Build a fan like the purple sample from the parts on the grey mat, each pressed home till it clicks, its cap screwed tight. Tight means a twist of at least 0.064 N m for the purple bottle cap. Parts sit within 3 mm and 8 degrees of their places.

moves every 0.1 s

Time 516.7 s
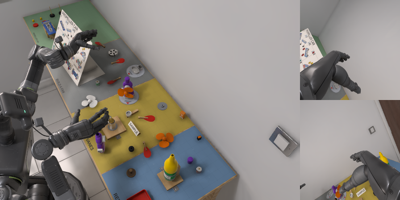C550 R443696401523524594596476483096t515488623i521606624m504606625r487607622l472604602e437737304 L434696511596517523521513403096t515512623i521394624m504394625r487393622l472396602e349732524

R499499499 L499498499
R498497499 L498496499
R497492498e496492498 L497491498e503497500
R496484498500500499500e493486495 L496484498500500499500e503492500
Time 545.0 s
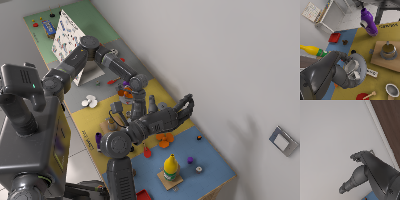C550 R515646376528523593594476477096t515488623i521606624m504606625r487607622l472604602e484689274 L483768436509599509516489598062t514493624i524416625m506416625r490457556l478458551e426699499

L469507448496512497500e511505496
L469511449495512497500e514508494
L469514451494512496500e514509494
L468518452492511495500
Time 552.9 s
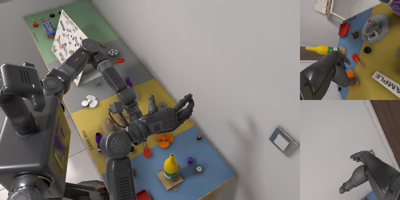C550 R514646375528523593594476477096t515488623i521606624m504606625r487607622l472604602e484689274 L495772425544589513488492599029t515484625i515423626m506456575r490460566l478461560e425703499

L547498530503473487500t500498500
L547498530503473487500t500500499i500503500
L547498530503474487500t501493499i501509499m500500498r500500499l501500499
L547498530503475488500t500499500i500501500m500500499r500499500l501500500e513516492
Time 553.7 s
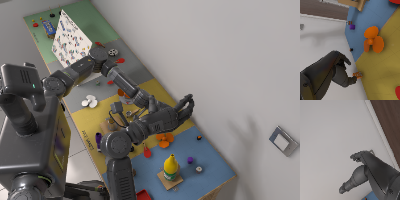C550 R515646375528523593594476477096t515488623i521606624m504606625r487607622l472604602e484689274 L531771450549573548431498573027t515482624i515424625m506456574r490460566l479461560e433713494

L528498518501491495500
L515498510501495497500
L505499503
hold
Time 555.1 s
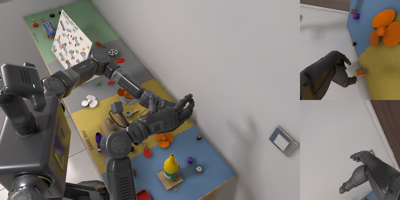C550 R515646375528523593594476477096t515488623i521606624m504606625r487607622l472604602e484689274 L537770453548571552427500568027t515482624i515424625m506456574r490460566l479461560e437716491

L501502502500502500500
L504506506500503500500
L508512511500504500500
L510515513500504500500
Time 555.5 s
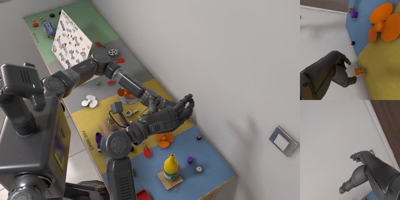C550 R515646375528523593594476477096t515488623i521606624m504606625r487607622l472604602e484689274 L540774456550571550430500571027t515482624i515424625m506456574r490460566l479461560e437716491

L510516512500503500500
L509513510
L506510506
L504506505
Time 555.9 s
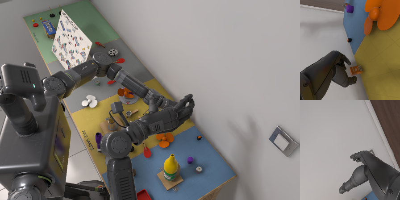C550 R515646376528524593594476477096t515488623i521606624m504606625r487607622l472604602e484689274 L543778460551571549431500573027t515482624i515424625m506456574r490460566l479461560e438717490

hold
hold
L499499499
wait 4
Lt500494500i500505500
hold
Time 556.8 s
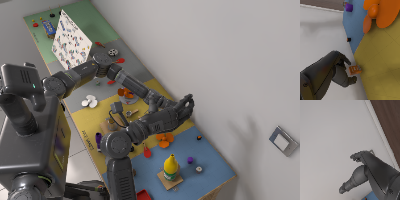C550 R515646376528523593594476477096t515488623i521606624m504606625r487607622l472604602e484689274 L543779460551571549431500573025t515481624i515425625m506456574r490460566l479461560e438718490

Lt500494500i500505500
Lt500495500i500505500
Lt500496500i500505500
Lt500496500i500505500
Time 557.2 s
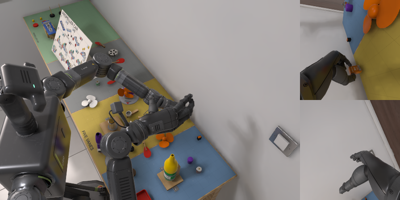C550 R515646375528523593594476477096t515488623i521606624m504606625r487607622l472604602e484689274 L543779460551571549431500573016t515475624i515431625m506456574r490460566l479461560e438718490

Lt500496500i500505500
Lt499500500i500505500
Lt500494498i500506498m500500499r500500499
Lt501486496i502512496m500500497r500500497l500500498
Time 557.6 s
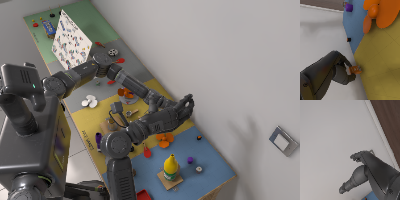C550 R515646375528523593594476477096t515488623i521606624m504606625r487607622l472604602e484689274 L543779460551571549431500573013t515474625i515435626m506456574r490460566l479461560e438718490

Lt502480494i503516494
Lm500500497r500500497l501500497
L499497499i502517494m500500497r500500497
L499493499m500500497r500500497l501499497
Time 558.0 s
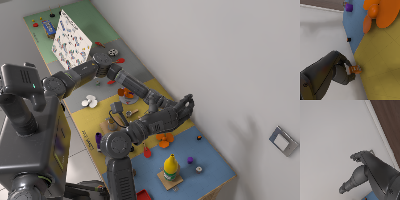C550 R515646375528523593594476477096t515488623i521606624m504606625r487607622l472604602e484689274 L543779460551571549431500573011t515472624i516436625m507456570r490460563l479461556e438718490

L499484499m500500497r500500497
L499472499
L494463496m500500497r500499497l500500498
L486460491
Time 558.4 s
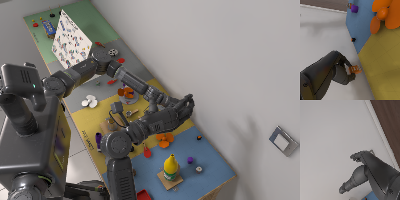C550 R515646376528523593594476477096t515488623i521606624m504606625r487607622l472604602e484689274 L543771460551571549431500572011t515472624i515436625m507456567r490460559l479460554e437714492

L478460486m500500497r500499497l500500498
L473462483e486482511
L474467484
L478474487m500499498r499499499l500499499
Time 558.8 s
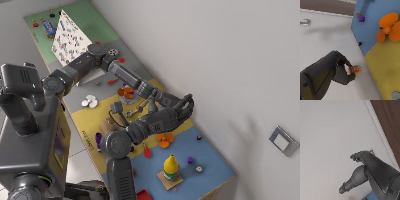C550 R514646376528523593594476478096t515488623i521606624m504606625r487607622l472604602e484688274 L534757455552571549431500573011t515472624i515436625m507456564r490459557l479460552e432707496

L486483491
L493491495
Lr500498499l500499500
L499498499
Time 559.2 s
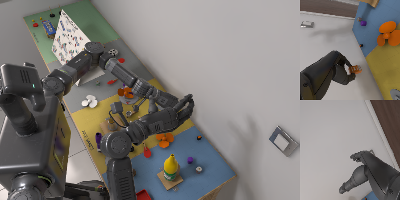C550 R515646376528523593594476477096t515488623i521606624m504606625r487607622l472604602e484689274 L531753453551571549431500573011t515472624i515436625m507455562r490457556l478459551e431706497

L499499499
hold
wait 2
B497499500
B489494500
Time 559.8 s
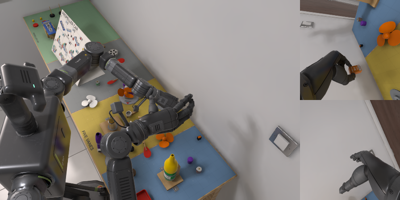C550 R515647376528524593595476477096t515488623i521606624m504606625r487607622l472604602e483689273 L530754453551571549431500573011t515472624i515436625m507455562r490457556l478458551e430706496

B476488500
B463482500
B453478501
B446474501
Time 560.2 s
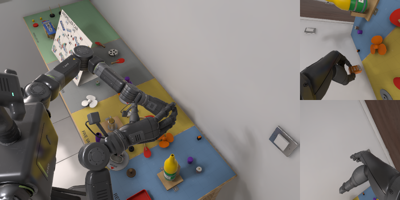C550 R498646366528523593594476478096t515488623i521606624m504606625r487607622l472604602e471688265 L514753443551571549431500572011t515472624i515436625m507455562r490457556l478458551e417705489

B442472501
B441472500
B445473500
B451476500
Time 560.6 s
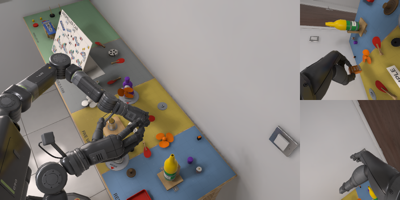C550 R476646352528523593594476478096t515488623i521606624m504606625r487607622l472604602e449688252 L492753430551571549431500572011t515472624i515436625m507455562r490457556l478458551e395706475

B459480501
B470486501
B483492500
hold
